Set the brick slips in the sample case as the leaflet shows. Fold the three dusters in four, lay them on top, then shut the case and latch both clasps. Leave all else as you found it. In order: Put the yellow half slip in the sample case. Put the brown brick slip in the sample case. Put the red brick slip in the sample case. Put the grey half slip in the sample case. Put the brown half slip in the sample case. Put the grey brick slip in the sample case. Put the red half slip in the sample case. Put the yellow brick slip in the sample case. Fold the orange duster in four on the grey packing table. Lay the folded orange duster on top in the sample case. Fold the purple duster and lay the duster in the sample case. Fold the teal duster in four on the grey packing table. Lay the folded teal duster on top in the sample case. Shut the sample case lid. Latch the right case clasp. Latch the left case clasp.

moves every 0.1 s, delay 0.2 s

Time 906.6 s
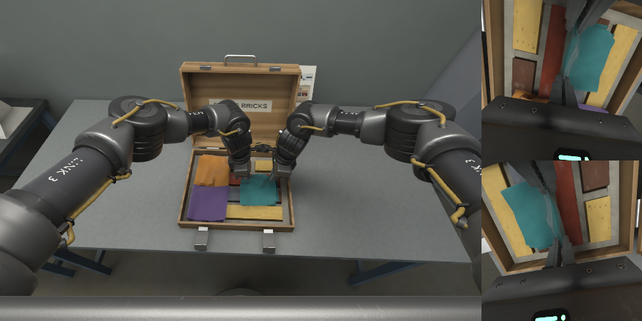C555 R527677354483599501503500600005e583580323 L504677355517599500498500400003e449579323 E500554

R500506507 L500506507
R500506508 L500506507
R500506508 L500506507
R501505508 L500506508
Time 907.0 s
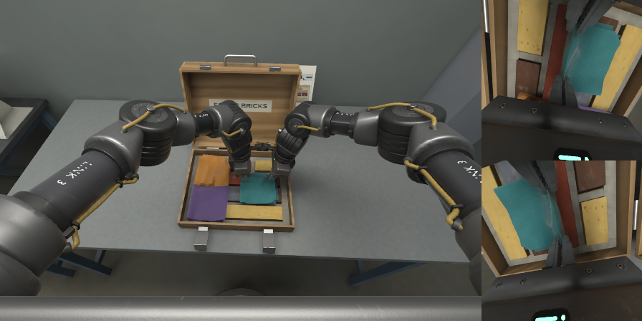C555 R527680358483599500503500600005e580581323 L505680359517599500498500400003e454581321 E500554

R501504508500500500518 L501505508500500500520
R500503509 L500504509
R500502509500500500535 L501502509500500500533
R500500508 L500500508
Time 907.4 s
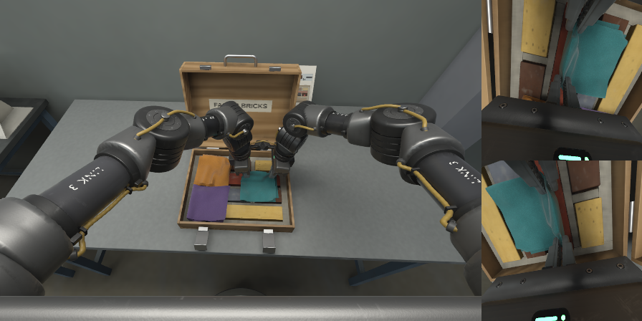C555 R527682361483599500503500600005e577582323 L505682362517599500498500400015e459583319 E500554

R500500506 L500500506
L500500503
hold
hold
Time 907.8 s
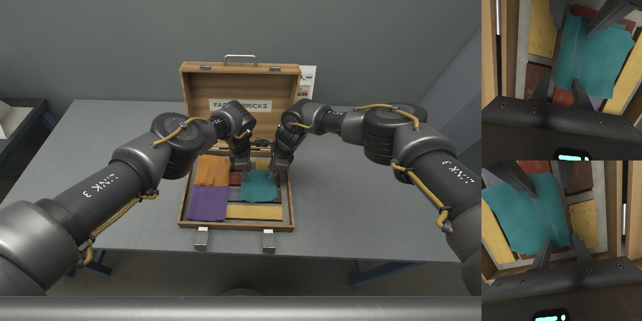C555 R527682364483599500503500600040e573583324 L504683365517599499498500400040e467584316 E500554

hold
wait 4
R500495500 L499494500
R501489499501500501497 L498487500
R501481499 L496479499501500500500
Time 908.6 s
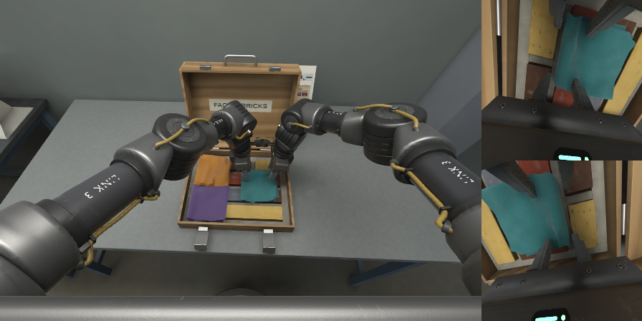C555 R527682364483599500503500600040e573583324 L505682365517599500498500400040e467585316 E500554

R500476499501500501500 L494475497
R500467500502500501500 L490471497502501500500
R499460500503500502496 L485471494502501500500e459476515
R498455502505500503500e523473502 L479473492503503500500e455478513
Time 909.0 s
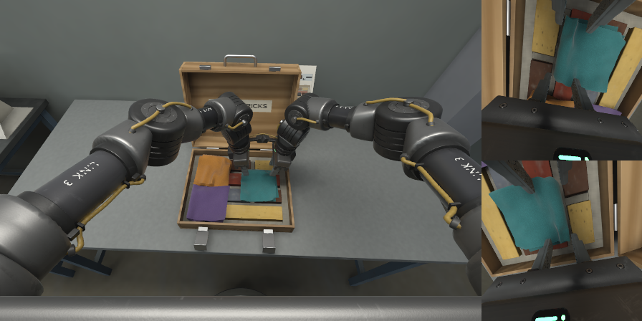C555 R528676364482598502503499600037e578579324 L503675364517599501498501400040e456579321 E500554

R496456503506500503500 L475478489503506500500
R494456505509501503500 L470481486503509501500
R492457506510501503500 L465484483504512502503
R491458507512501503500 L462487481504514503500
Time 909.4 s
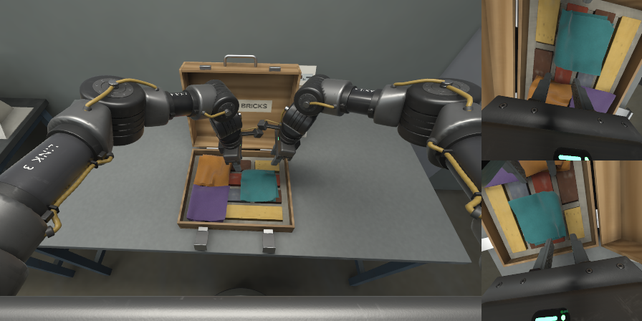C555 R527659365479597509503492600033e587569325 L495664362516599504493506400040e439570326 E500554

R492462508512501503497 L462490481504514503500
R492468508511501503500 L466493483503513503500
R493474507509501502500e507488499 L471496485503512503500
R494479506508501502500e503488500 L476498488502510502500
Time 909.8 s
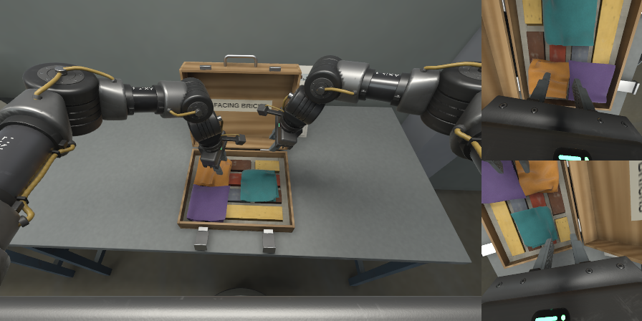C555 R524641368475594525506476597033e594561325 L481659354514599508475511404043e420565326 E500554

R495483505507501502500 L479499490501508502500
R496488503505500501500 L484500493501506502500e489495498
R497490502504500501500 L489500495501505501500e493493499
R499495501 L495500496e495497499
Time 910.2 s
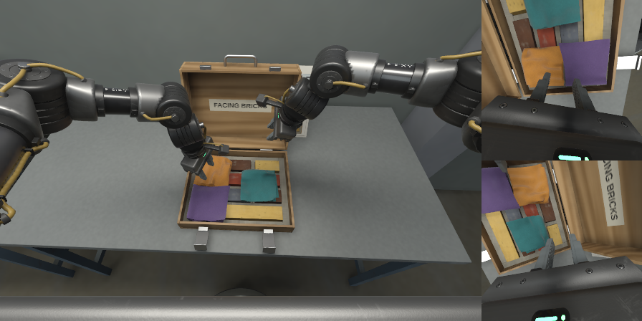C555 R521632370473589536508465593030e596557324 L470657349512599509461513409043e410562325 E500554

hold
L500500499
hold
hold
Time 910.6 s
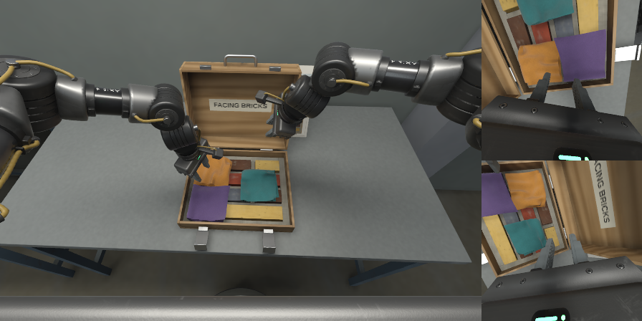C555 R520629371472588539508462592030e596556324 L467657347512599510457514411043e407561324 E500554

L500500500
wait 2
R499495503502500500500 L498500498500501501503
R498488507503499501500 L494500497501503501500
R497479511504498501500 L490500495502504501500
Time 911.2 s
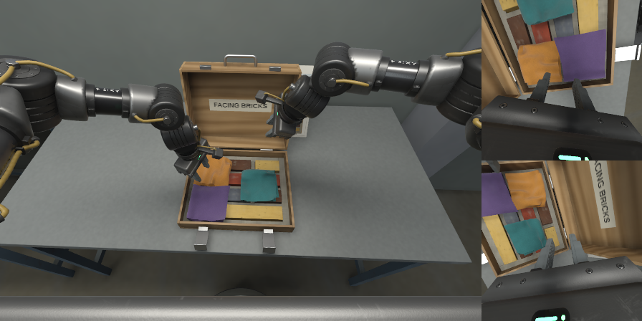C555 R520630371472588539508462592030e596556324 L467657347512599510457514411043e407561324 E500554

R497473514506498501500 L486500492502505501500
R495465517508497502500 L483500490503507502500
R495460521510496502497 L480501488503509503500
R494457524510496502500 L478501487504510503500
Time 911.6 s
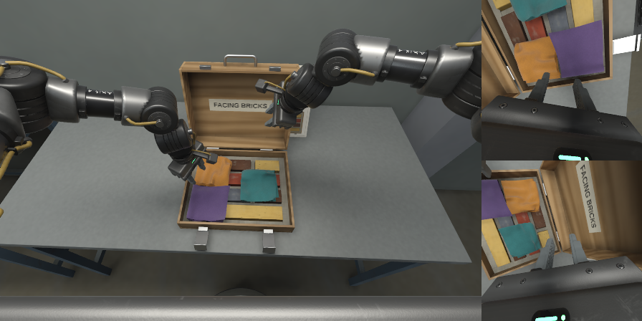C555 R519621376470584544507455589030e597553324 L463657345510599511451515414046e404560323 E500554

R494457525511497503500e501482500 L477502487504510503503
R492458526511497503500e500482499 L476503487505511504500
R492460527511497502500 L474504486505512504504
R492462527510497502500 L472505484506513504500
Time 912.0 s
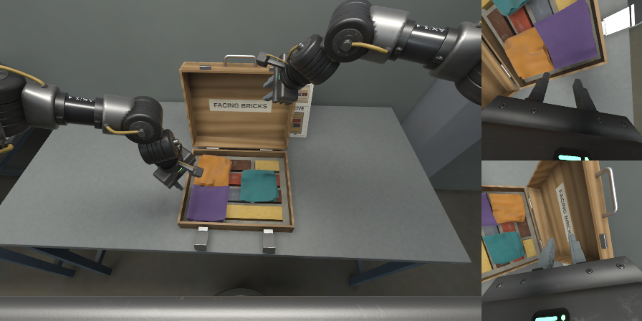C555 R517604386464576554504443582027e598546324 L454659340508598516439517423049e396560320 E500554

R491464527510497502500 L473505485506514505500
R490472526509498502500 L473506484506515505500
R491479525507498501500 L474506485507515505500e478501486
R491487524 L475507485507514506500e479503487
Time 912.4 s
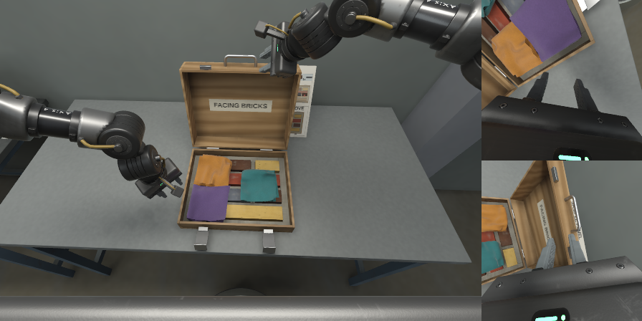C555 R513588397460567563502432573027e596540324 L443660333505597523424519438050e387560315 E500554

R490493522502500500500 L477506487507514506503
R491501519 L478508487507514506500
R491504518501500500500 L479509489508513505500
R491508515 L481510490508512505500e475517474
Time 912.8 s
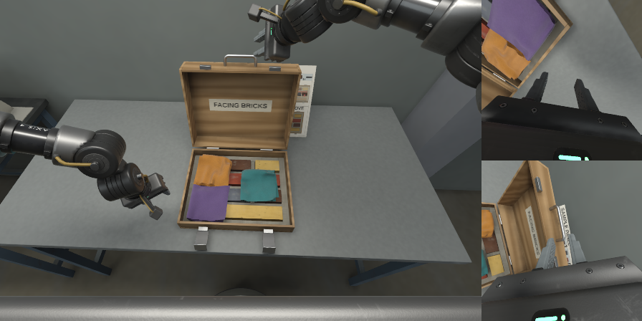C555 R509583407459563565502429570027e590539326 L433663327503595532411517457053e378562309 E500554

R492510513 L484509491508511505500e475520471
R493512510 L487508492507510505500e479518473
R495513508 L490507494506508504500e481513477
R496512506 L493506495505507503500e486510480
